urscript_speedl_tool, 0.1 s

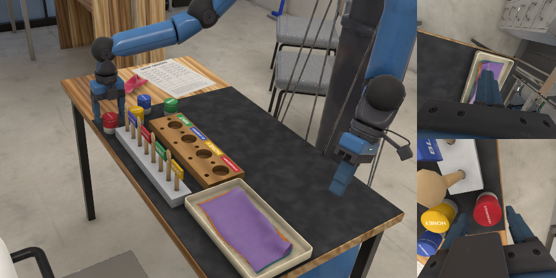R -276 737 1212, 0 100 1, -85 0 -53, 71. L 314 602 731, -30 91 -28, -68 -41 -61, 0. Base. Camera 790, 3 56 83, 100 -6 0

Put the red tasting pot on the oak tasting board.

speedl(in_tool([0.023, -0.005, 0.004, 0.00, 0.00, 0.00]), a=5) # right
rq_move(62) # right
speedl(in_tool([0.000, 0.000, 0.000, 0.00, 0.00, 0.00]), a=5) # left
rq_move(255) # left
set_base([0.000, 0.000, 0.00])
